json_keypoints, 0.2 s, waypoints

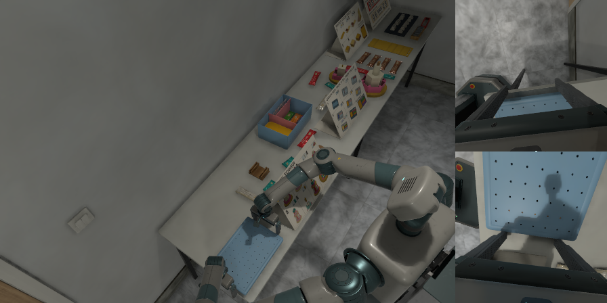R 567 87 28, 2 -8 -100, 98 22 0, 128. L 484 450 28, 0 0 -100, 98 22 0, 128. Base. Camera 0 615 1560, 55 -35 -76, -63 -77 -10
{"right": {"points": [564.9, 97.0, 147.6, 495.0, 70.9, 28.0, 639.3, 103.5, 28.0]}, "left": {"points": [484.3, 449.6, 147.6, 556.6, 465.8, 27.7, 412.2, 433.6, 27.6]}, "base": [0.0, 0.0, 0.000]}

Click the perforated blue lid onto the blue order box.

{"right": {"points": [564.8, 99.0, 148.0, 492.8, 81.4, 28.0, 637.2, 114.0, 27.9]}, "left": {"points": [484.9, 447.5, 147.8, 557.2, 463.7, 27.9, 412.8, 431.5, 27.8]}, "base": [0.1, -0.2, 0.000]}
